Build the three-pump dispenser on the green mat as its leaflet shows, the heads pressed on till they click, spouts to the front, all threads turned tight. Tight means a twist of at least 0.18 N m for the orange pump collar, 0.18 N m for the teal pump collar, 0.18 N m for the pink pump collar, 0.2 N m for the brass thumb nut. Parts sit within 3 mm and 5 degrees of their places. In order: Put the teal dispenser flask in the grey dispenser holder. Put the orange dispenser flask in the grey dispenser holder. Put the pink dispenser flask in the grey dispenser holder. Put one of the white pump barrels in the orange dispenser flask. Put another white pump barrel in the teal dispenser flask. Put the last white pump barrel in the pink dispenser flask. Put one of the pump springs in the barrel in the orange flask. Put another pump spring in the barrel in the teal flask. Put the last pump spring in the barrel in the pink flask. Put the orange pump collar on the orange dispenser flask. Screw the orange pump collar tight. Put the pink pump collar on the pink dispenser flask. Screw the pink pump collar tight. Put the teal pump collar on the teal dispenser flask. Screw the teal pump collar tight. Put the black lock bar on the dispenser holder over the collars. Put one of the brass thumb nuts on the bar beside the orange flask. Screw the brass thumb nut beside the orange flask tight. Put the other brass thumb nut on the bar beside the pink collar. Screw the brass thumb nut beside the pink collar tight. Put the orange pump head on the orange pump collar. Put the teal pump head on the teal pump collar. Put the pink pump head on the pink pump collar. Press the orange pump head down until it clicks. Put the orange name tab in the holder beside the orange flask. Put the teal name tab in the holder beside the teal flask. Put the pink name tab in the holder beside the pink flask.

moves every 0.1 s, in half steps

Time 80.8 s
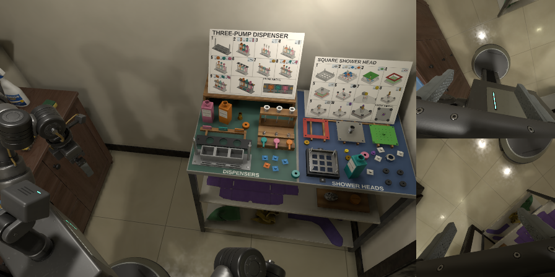C554 R519732281500600500427500568110e472663238 L382711378500600500573500432110e324653406

hold
B502500498
B507500491
B513500482
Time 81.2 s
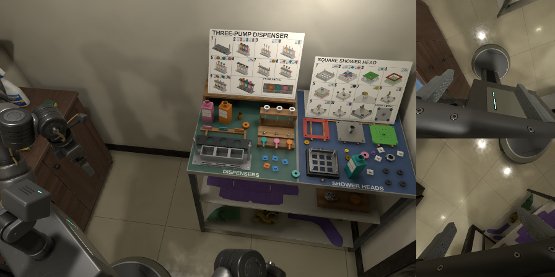C554 R519732279500600500428500569110e472663238 L384710379501600500572500431110e326653407

B520499472
R504502501 B527499463
B533499456
R503502500 L504500501 B538498450
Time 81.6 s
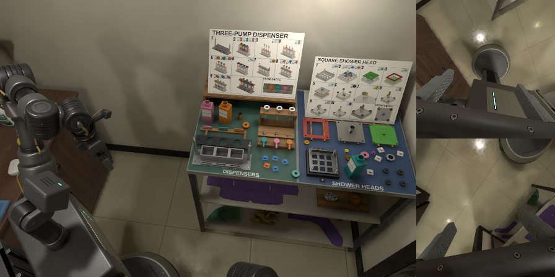C554 R525732269500600500436500577110e472663234 L402711384500600500564500423110e345653418

B543498441
R501502498 B547497436
B551497432
B555496427
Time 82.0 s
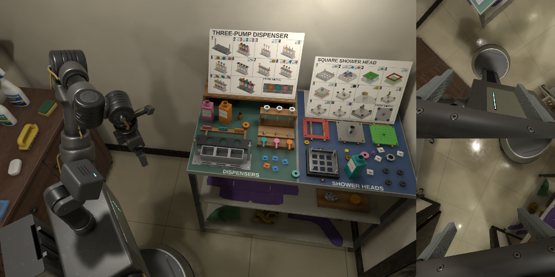C554 R530732251500600500453500588110e472663227 L433710389500600500547500412110e382653432

R501500498 Le494498495 B558496423
B559495420
R500500497 B560495419
L501500496 B560495420
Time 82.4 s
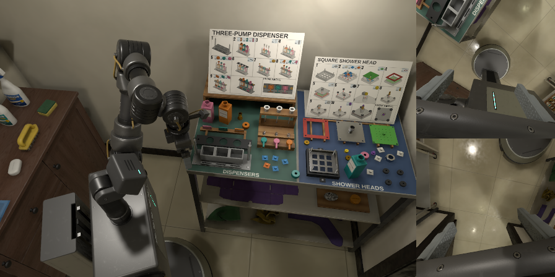C554 R533732228500600500476500597110e470663219 L472711385500600500524500403110e431653439

B561495421
B559495422
B556496425
B554496428
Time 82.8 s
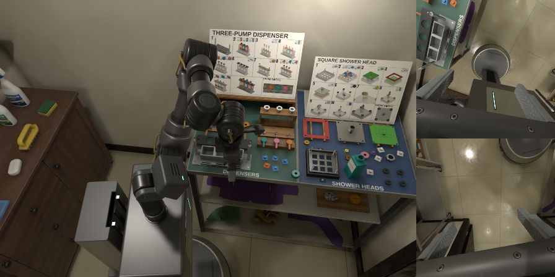C554 R530732206500600500500500600110e467663212 L508711373500600500501500400110e482653435

B550496433
B548496436
R500500500 B543497444
B537498452
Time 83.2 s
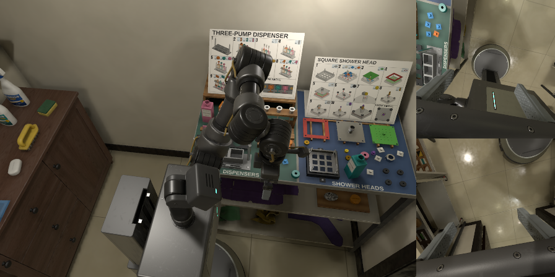C554 R524733189500600500518500598110e463663207 L534711357500600500482500402110e521653422

B531498459
L495498504 B526498466
R496498502 B520499475
B513499485
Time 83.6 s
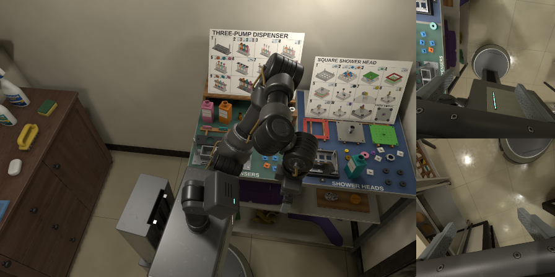C554 R520733181500600500528500596110e461663204 L546711347500600500472500404110e542653412

R502498504 L499500504 B506499493
B501499499
B499499506
B499499512
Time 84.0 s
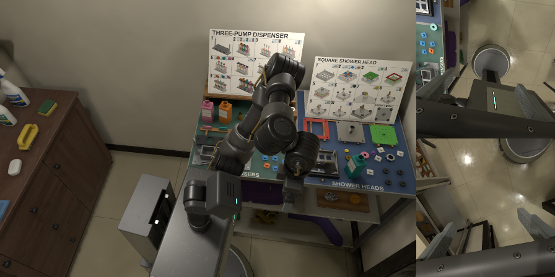C554 R522732182500600500527500596110e462663204 L546710349500600500473500404110e543653412

B500499520
B500499528
R504500501 B500499537
B500499543
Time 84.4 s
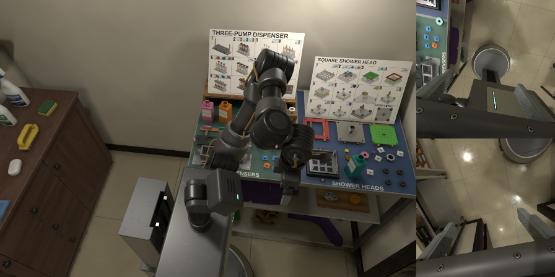C554 R537732187500600500518500598110e473663204 L544711355500600500483500402110e536653418

L498500503 B500499549
B500499555
R502500501 B500499561
B501499565
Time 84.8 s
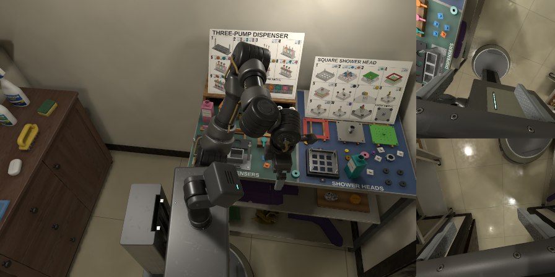C554 R560732201500600500500500600110e494663206 L538711368500600500500500400110e521653428

L499500502 B501499569
B501499574
B500499578
B501499579
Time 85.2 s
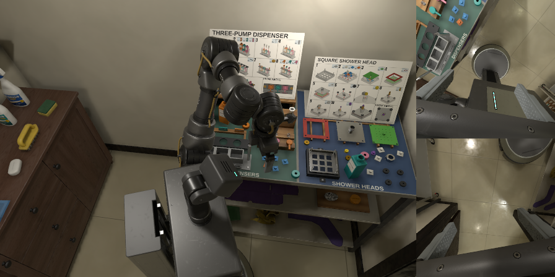C554 R587732226500600500478500597110e521663215 L528711383500600500522500403110e498653437

R500500500 B501499581
B501499583
B501499584
B501499585
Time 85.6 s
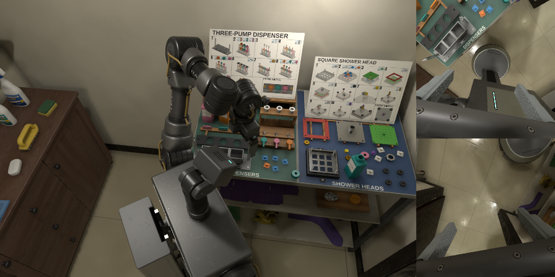C554 R610733258500600500454500589110e548663231 L514711396500600500546500411110e471653441

B501499585
B501498583
B501498581
B501498579
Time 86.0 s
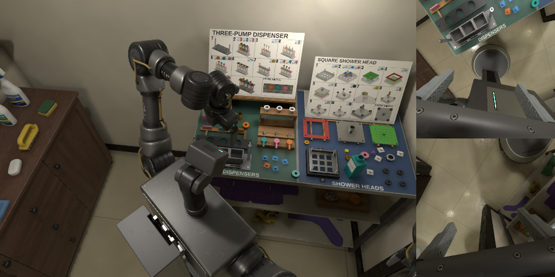C554 R623732296500600500434500575110e570663254 L496711405500600500566500425110e444653439

B501498576
B502498572
B502498568
B501498565
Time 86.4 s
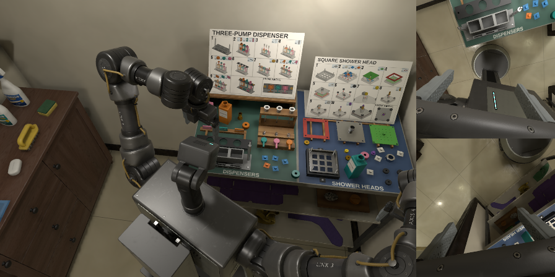C554 R627732330500600500419500559110e584663279 L479711410500600500581500441110e421653431

B501498559
B502498551
B502498546
R501500498 B502498541
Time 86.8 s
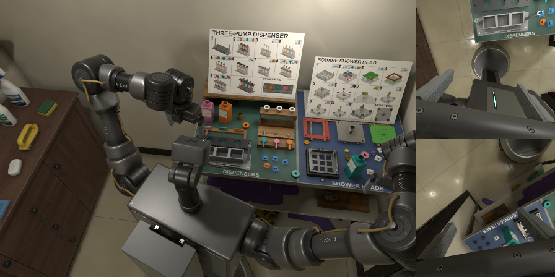C554 R626732351500600500412500547110e591663298 L468711410500600500588500453110e405653421

B502498534
R500500497 B502498527
B502498521
B502497513
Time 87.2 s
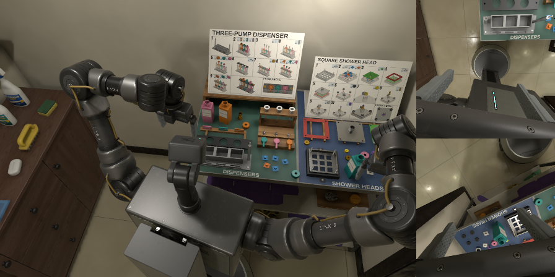C554 R623732365500600500408500539110e594663309 L461711410500600500592500461110e398653416

R501500498 L503500500
hold
hold
hold
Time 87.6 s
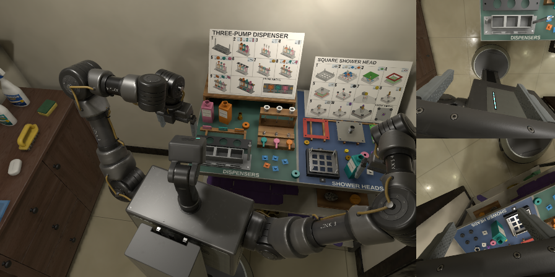C554 R624732366500600500408500539110e594663310 L461711410500600500592500461110e397653415

hold
hold
R500498500 L500498500 B500500500
R500490500e500490500 L500490500e500490500
R500476500e500476500 L500476500e500476500
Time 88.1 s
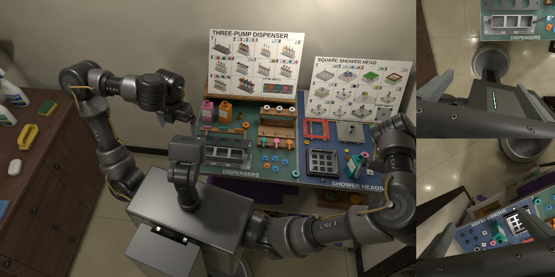C554 R624732366500600500408500539110e594663310 L461710410500600500592500461110e397652415

R498464499e500464500 L498464499e499464502
R498454499e497458500 L498454499e500458497
R500448500e495454504 L500448500e489442462
R500450500e495454504 L500450500e484440451
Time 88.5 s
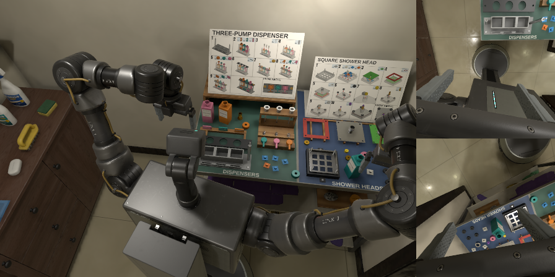C554 R624722366500600500408500539110e593654310 L461700410500600500592500461110e397643412

R500456497e499456502 L498454499e491450476
R498458499e500458500 L500458500e499458502
R500460503e500458500 L500460503e501460506
R500458503e500458500 L500460503e499458502
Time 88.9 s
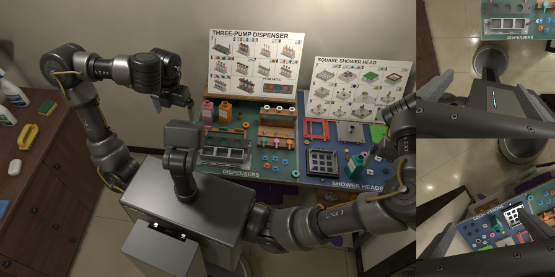C554 R624713366500600500408500539110e593644310 L461691410500600500592500461110e396632409

R500458500e502458501 L500458500e500458503
R498458499e503460500 L500458497e503462510
R498458499e500458500 L498458499e500458497
R500458500e499458502 L499458502e498456493
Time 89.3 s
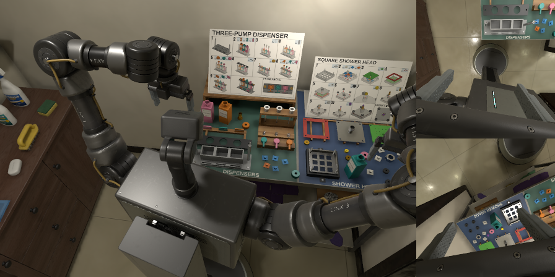C554 R624703366500600500408500539110e593635310 L461682410500600500592500461110e396623409

R500460500e500460500 L500460500e501460506
R500460500e500460500 L500460500e502460507
R500462500e501460498 L500462500e504464515
R500468500e507464498 L500468500e513474542
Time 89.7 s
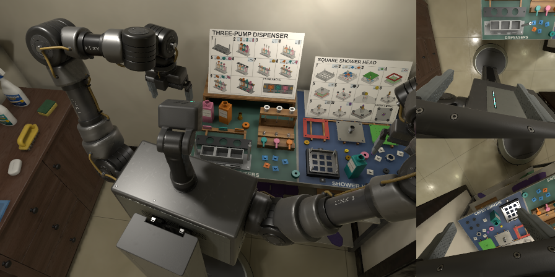C554 R624695366500600500408500539110e593626310 L461673410500600500592500461110e396615411

R500480500e508476496 L500480500e511486538
Le504494515
hold
hold
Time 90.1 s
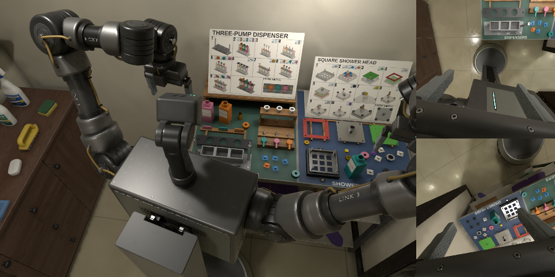C554 R624692366500600500408500539110e594623310 L461671410500600500592500461110e397613416

hold
hold
hold
R501500498
